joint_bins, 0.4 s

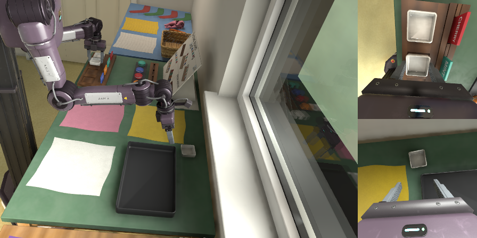R joints 10 3 13 94 -3 -87 4, 548 -336 94, 29 -8 -96, -24 -97 0, 85. L joints -24 -10 26 121 25 -96 -157, 267 375 44, 0 0 -100, 97 -25 0, 59. Torso joints 795. Base. Camera 246 -1150 846, 29 74 -61, 96 -25 16

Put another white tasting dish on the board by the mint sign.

128 128 128 128 128 128 128 198 129 127 129 126 128 130 127 128 128 128 128 128
